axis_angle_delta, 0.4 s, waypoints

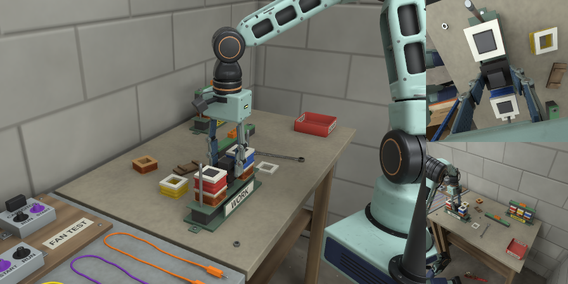R 354 227 106, 1 0 -100, 91 41 1, 56. Base. Camera -319 717 530, 76 -51 -40, -56 -83 0

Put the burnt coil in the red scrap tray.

position: 0.6 -1.7 9.4; rotation: -0.93 0.36 -0.05 0.2; gripper: 5.0
base: 0.0 0.0 0.0
